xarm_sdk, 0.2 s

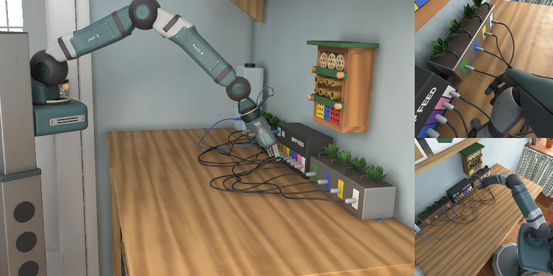R 570 -483 95, 69 15 -71, -39 -75 -53, 37, tips 15 12 112, 15 84 117, 6 44 75. Base. Camera -629 -1430 479, 67 71 -22, 73 -69 2
arm.set_servo_cartesian([570.3, -482.8, 94.6, -142.9, -27.6, -46.4])
arm.set_gripper_position(325)
arm.move_thumb(15.3, 12.4, 112.4)
arm.move_index(14.7, 84.3, 116.9)
arm.move_middle(6.4, 43.9, 74.7)
base.move(0.0, 0.0, 0.0)

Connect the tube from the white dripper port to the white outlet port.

arm.set_servo_cartesian([543.4, -457.7, 112.6, -146.7, -29.1, -39.0])
arm.set_gripper_position(414)
arm.move_thumb(15.7, 5.0, 122.6)
arm.move_index(15.2, 89.1, 123.9)
arm.move_middle(6.4, 43.2, 74.3)
